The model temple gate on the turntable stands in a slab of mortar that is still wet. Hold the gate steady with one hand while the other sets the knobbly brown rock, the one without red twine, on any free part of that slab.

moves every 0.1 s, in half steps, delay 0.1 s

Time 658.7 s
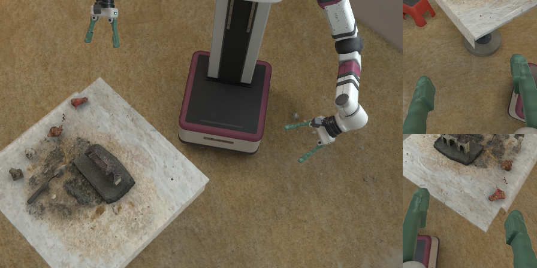C566 R431885506491563423409525532100e464812587 L593885413423561481463483592100e638846486

hold
R500502500
R500504500
R500510500e500510500 L500498500e504508500
R500514500e499514502 Le509514501
R500518500e497518501 Le512516500
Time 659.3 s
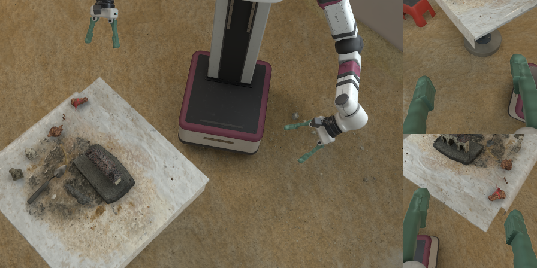C566 R431887506491563423409525532100e464814587 L593884413423561481463483592100e639848486

R500524500e500522500 Le512518500
R500528500e500528500 Le514520499
R500530500e500532500 L500498500e515520498
R500534500e500534500 Le515522498
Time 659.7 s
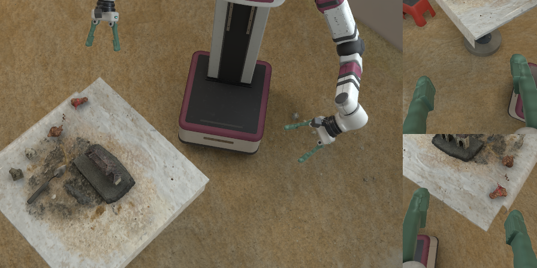C566 R431891506491563423409525532100e464819587 L593884413423561480463483592100e641851486

R500538500e500538500 Le518524497
R500540500e500540500 Le519526495
R500540500e500540500 Le520524493
R500542500e500542500 Le520522493
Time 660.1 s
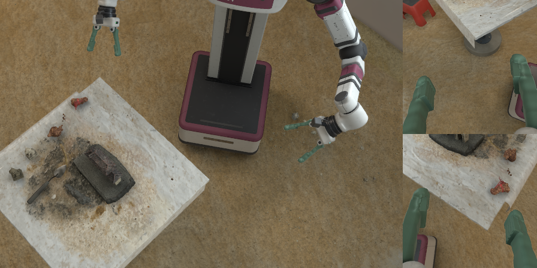C566 R431899506491563423409525532100e464827587 L593884413423561480463483591100e644856486

R500544500e501544498 Le520522493
R500544500e501544498 Le520520493
R500542500e501542498 Le520518491
R500542500e500542500 Le520518491
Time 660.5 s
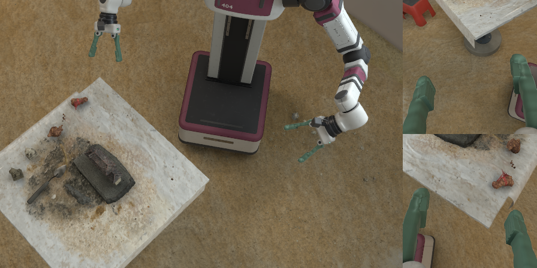C566 R431910506491563423409525532100e465839587 L593884413423561480463483591100e650862484

R500540500e500540500 Le520518491
R500538500e499538502 Le520516491
R500536500e497534501 Le520514491
R500532500e496532502 Le520512491
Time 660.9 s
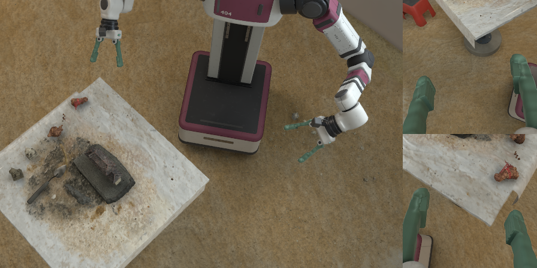C566 R431919506491563423409525532100e464848587 L593884413423561481463483591100e654866482

R500528500e497528501 L500500500e514510492
R500524500e500524500 Le510508494
R500522500e500522500 L500502500e508506495
R500518500e500518500 Le507506497
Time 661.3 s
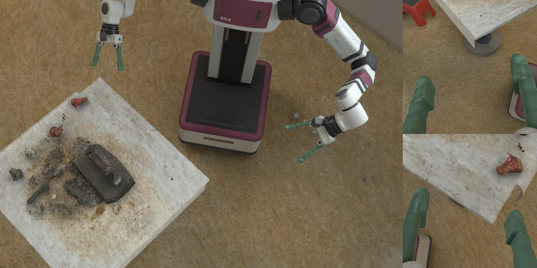C566 R431924506491563423409525532100e464852587 L593884413423561481463483591100e657867481

R500512500e500512500
R500506500
hold
hold
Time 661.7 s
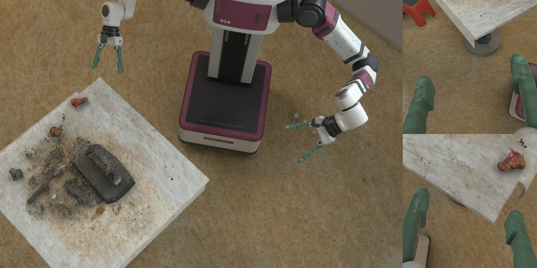C566 R431927506491563423409525532100e464855587 L593884413423561481464483592100e658868480

R493500491503500499500 L494504487489498503460
R486500480505500499500 L488508474478496506460
R481502470507502500500 L480510460463492508460
R477500465509504501500 L476510446447486508500
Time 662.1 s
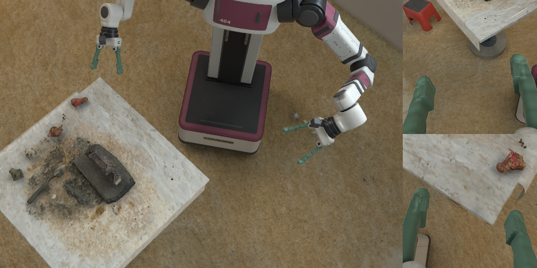C566 R430927504491565424409525532100e462855586 L592885411422557475463490592100e656871481

R473498463507504500500 L482504433431478506460
R470498464506506501500 L493498426423470501460
R471498462505506503500 L508492428420464490460
R471498462505508503500 L525490435423458480500
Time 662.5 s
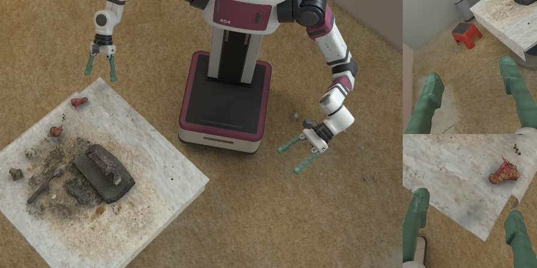C566 R424927496488569429410522537100e454856579 L588886397427534441450530581072e643886487

R471498462503508502500 L537490445428456469500
R474498461501506503500 L545490455434456458500
R474498461501506505500 L547488465440460448500
R472496460501506505500 L544486473445462439500
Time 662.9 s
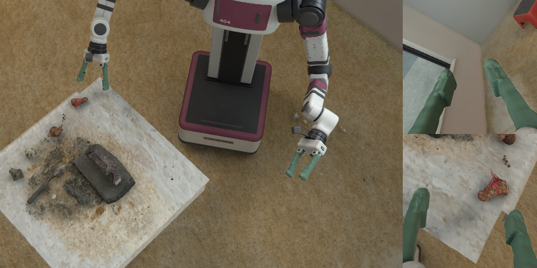C566 R417927486482570431411518542100e447857570 L597883384457504410447580529041e622897493

R471496459501506505500 L535484481449466433500
R470498461501506505500 L525480489453470430500
R470498461501506505500 L515476495455476427500
R471498459503506507500 L504472498456480425500
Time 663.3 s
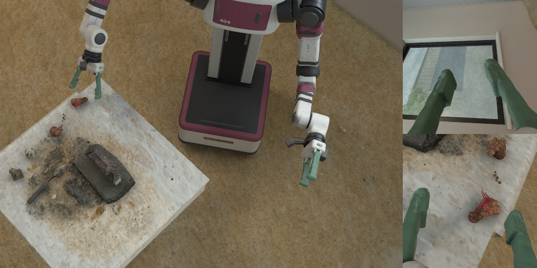C566 R411926479476570433412514546100e443858564 L603880380475488404485598491041e616899493

R469496458505508508500 L494470499459482424500
R469496458504510509500 L481468500459486424500
R469498458502512508500 L468466502457490423500
R468498460502514508500 L462464505457492423500
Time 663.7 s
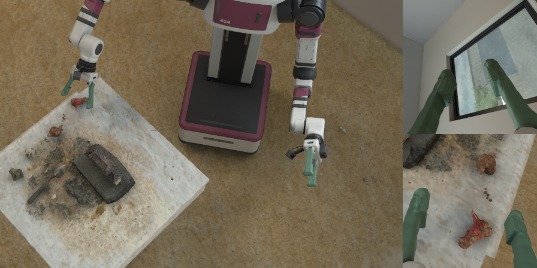C566 R404925468467569436415507552100e438859552 L601872380474469409549578460041e614898490

R468498460501516510500 L457462505456492425500
R468498460498520511500 L451462504453492426500
R469498463497522510500 L447466503452494427500
R471496466496522511500 L443468506450494428500
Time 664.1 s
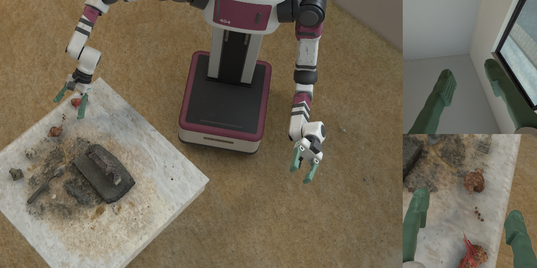C566 R398925460456567440421502561100e437862545 L592865381461459418580530447041e614897486

R478494475497518510500 L439470508447494429500
R488496486497512505500 L436474510446496431500
R494498494 L431480510445496432500
R499498497499502502500 L427486513444498434500
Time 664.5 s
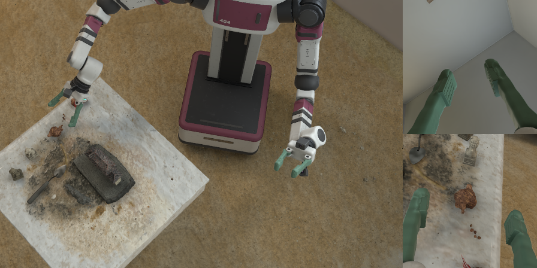C566 R393924455444562445430500571100e438866539 L579859382441456433581465453041e614894478

R500500500 L424494515440500436500
L421502516437500437500
L417510518435504440500
L415516521434506442500
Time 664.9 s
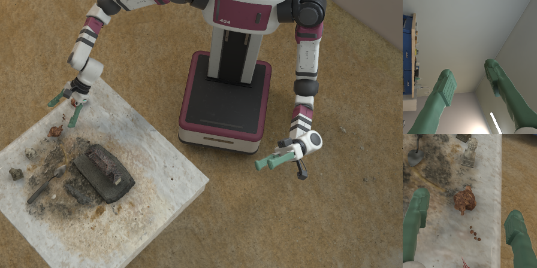C566 R393924454443561445430500572100e438867538 L562857385422463450551416483041e611890471

L415522526433510444500
L415528529431512447500
L417534530429516451500
L418538532428520453500
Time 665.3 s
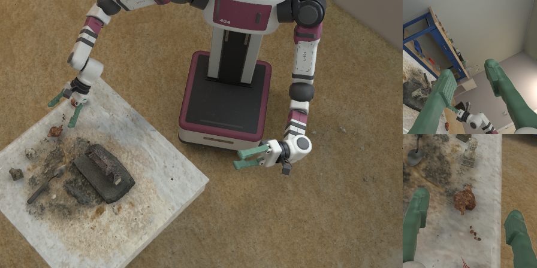C566 R393924454443562445430500572100e438867538 L543862391407479471513405529041e605886464

L420544536429524455500
L424546541430528458500
L430548542429534460500
L437550544428538464500
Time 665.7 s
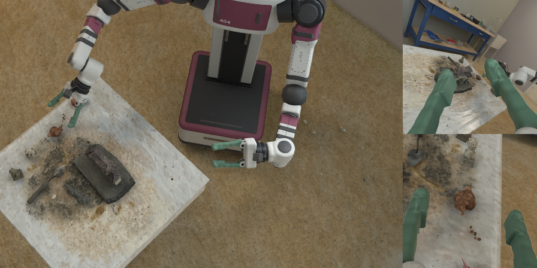C566 R393924454443562445430500572100e438867538 L526872399400502494494433574041e597881458

L442552547431544468500
L449552546434546470500
L461544542444542476500
L475534534456536483500
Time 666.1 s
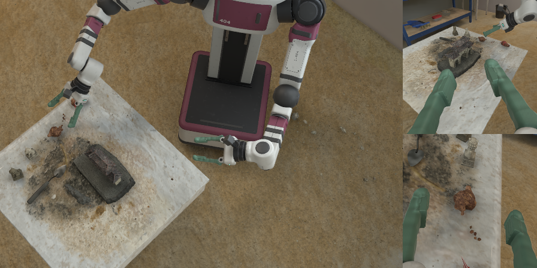C566 R393924454443562445430500572100e438867538 L513883409406530517511480597041e589875453

L487522522471526490500
L493512512485516494500
L496506507493508496500
L499500502498502499500
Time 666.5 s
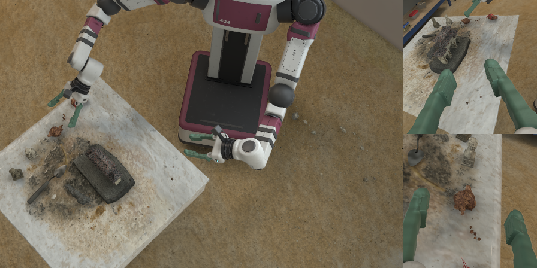C566 R393924454443562445430500572100e438867538 L509889414414543527530501595041e584871451

hold
hold
L500500500
L500502500
R500498500e496500502 L500508500e500510500
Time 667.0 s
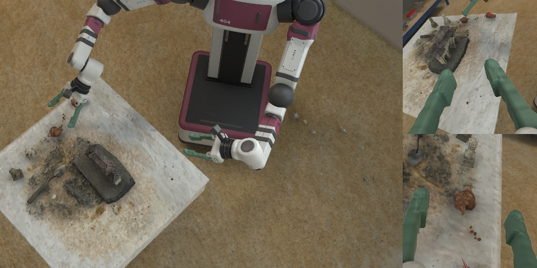C566 R393924454443562445430500572100e438867538 L509889414414543527531502595041e584871451

Re492502505 L500514500e500518500
Re491504504 L500518500e500522500
Re490504506 L500522500e500524500
Re488504504 L502526501e500528500
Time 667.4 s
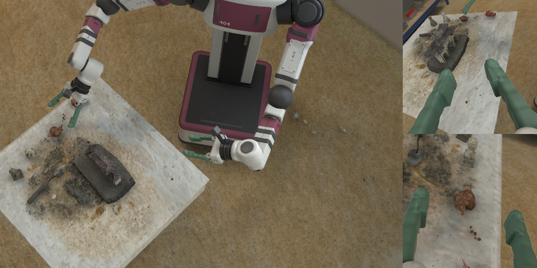C566 R393924454443561445430500572100e437867539 L509892414414543527531502595041e584874451

Re486504503 L500530500e500532500
Re485504505 L500534500e500536500
R500498500e485502505 L500538500e500538500
Re485500502 L500540500e500540500
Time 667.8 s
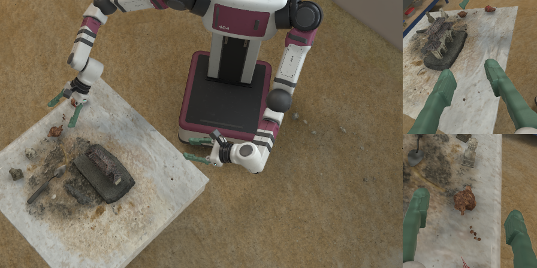C566 R393924454443562445430500572100e434869540 L509899414414543527531502595041e584881451

Re485500502 L500542500e500542500
Re486500501 L500542500e500542500
Re488498500 L500542500e500542500
R500500500e488496500 L500540500e500542500
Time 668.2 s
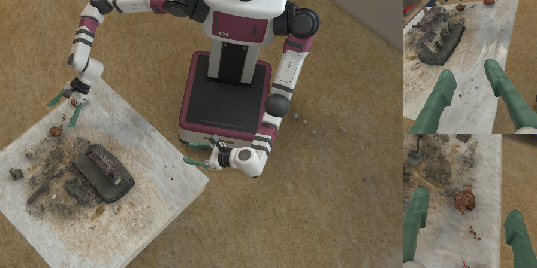C566 R393924454443562445430500572100e431869540 L509908414414543527531502595041e584890451

Re489496498 L502540501e500542500
R500500500e492494498 L500538500e500540500
Re492492498 L500536500e500538500
Re495492497 L500532500e500534500
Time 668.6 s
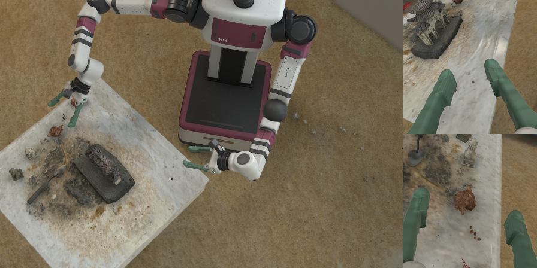C566 R393924454443561445430500572100e428867540 L509918414414543527531502595041e584901451

Re498492496 L500528500e500528500
R500500500e498494496 L500524500e500524500
Re499496497 L502520501e500520500
R500502500 L502514501e500514500
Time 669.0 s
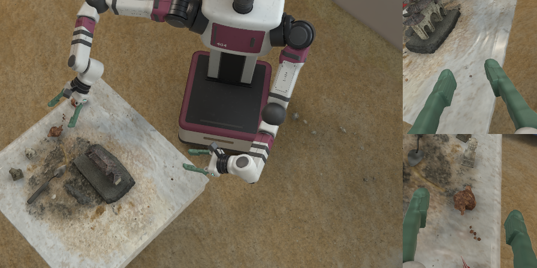C566 R393924454443561445430500572100e428866540 L509924414414543527531502595041e584906451

L501508498e500508500
hold
hold
R500500500500500500484
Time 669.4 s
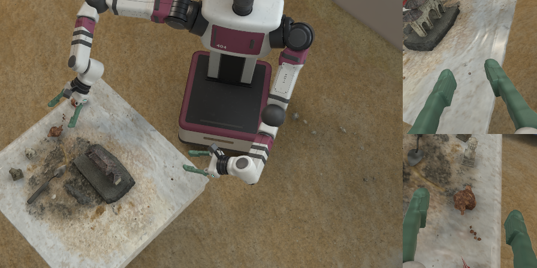C566 R393924454443561445430500572100e428866539 L509925414414543527531502595041e584908451

R496508495
R490518489
R482530483
R477540477
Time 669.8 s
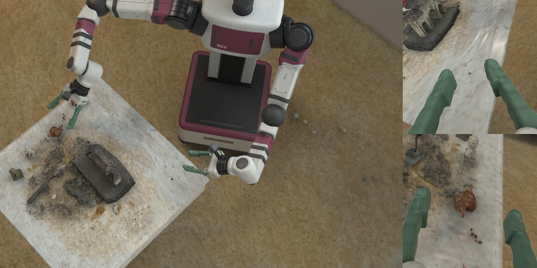C566 R391927453443562445430500572093e428870539 L509925414414543527531502595041e584908451

R477544477
R479540481498500499500
R484532484
R489526487
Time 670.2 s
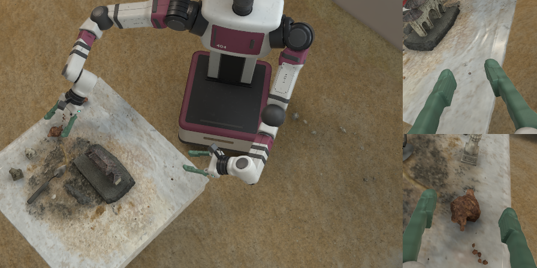C566 R386936448444562445430501572084e430885535 L509926414414544527531502595041e584908451

R491522492
R492518493
R496510495
hold
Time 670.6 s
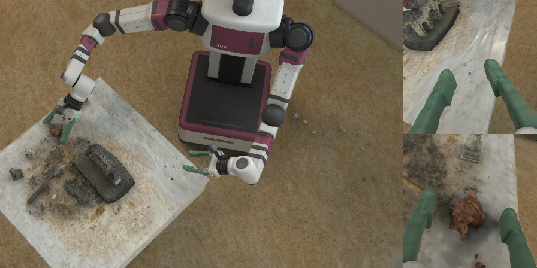C566 R384940446444562445430501572084e432892532 L509926414414543527531502595041e584908451

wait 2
R499500502500500500460
R499500502500500500460
R500500500500500500460
hold
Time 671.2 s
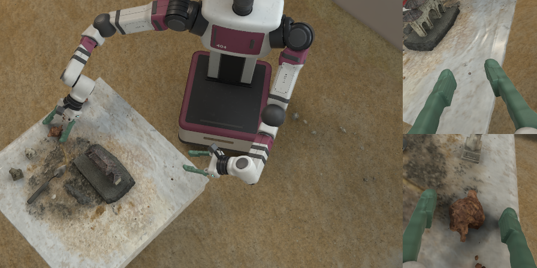C566 R384940446444562445430501572084e432892532 L509926414414543527531502595041e584908451

R500500500500500500460
R500500500500500500460
R500500500500500500460
R500500500500500500460
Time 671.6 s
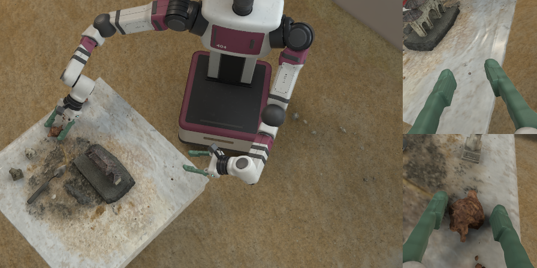C566 R384940446444562445430501572053e432892532 L509926414414543527531502595041e584908451

R502500501500500500490
R502500501500500500490
R500500500500500500490
hold
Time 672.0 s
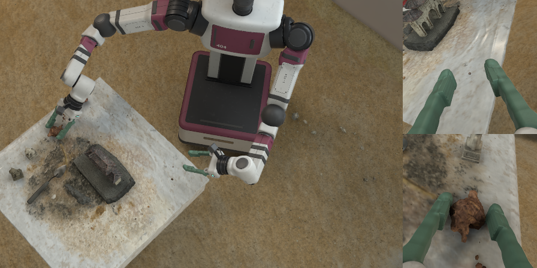C566 R384940446444562445430501572046e432892532 L509926414414543527531502595041e584908451

R500494500502498501500
R502484501503494502500
R507468500507486504500
R516454500509478505500
